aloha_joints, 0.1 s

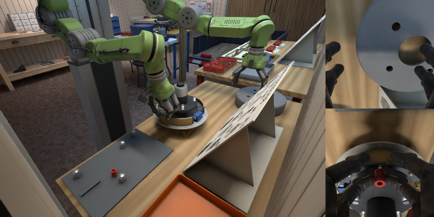R joints -4 -22 72 49 152 120 -33, 482 -113 94, 1 21 -98, -100 2 -1, 26, tips 18 -21 146, 18 21 147, -18 12 142, -18 -12 143. L joints 12 44 12 33 145 108 -48, 650 317 82, 0 0 -100, 100 -3 0, 110, tips 19 63 147, 18 -63 146, -18 -63 146, -18 63 146. Torso joints 783. Base. Camera 828 -533 450, -55 65 -53, 78 63 -5
[0.204, 0.769, 0.207, 0.574, 2.536, 1.881, -0.833, 0.87, 0.019, 0.063, 0.147, 0.018, -0.063, 0.146, -0.018, -0.063, 0.146, -0.018, 0.063, 0.146, -0.076, -0.381, 1.260, 0.852, 2.646, 2.091, -0.582, 0.21, 0.018, -0.021, 0.146, 0.018, 0.021, 0.147, -0.018, 0.012, 0.142, -0.018, -0.012, 0.143, 0.783, 0.000, 0.000, 0.000]

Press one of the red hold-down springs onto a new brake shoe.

[0.204, 0.770, 0.206, 0.573, 2.537, 1.880, -0.833, 0.87, 0.019, 0.062, 0.146, 0.018, -0.062, 0.147, -0.018, -0.063, 0.147, -0.018, 0.063, 0.146, -0.075, -0.379, 1.251, 0.853, 2.651, 2.081, -0.578, 0.21, 0.018, -0.021, 0.146, 0.018, 0.021, 0.147, -0.018, 0.008, 0.141, -0.018, -0.007, 0.142, 0.783, 0.000, 0.000, 0.000]
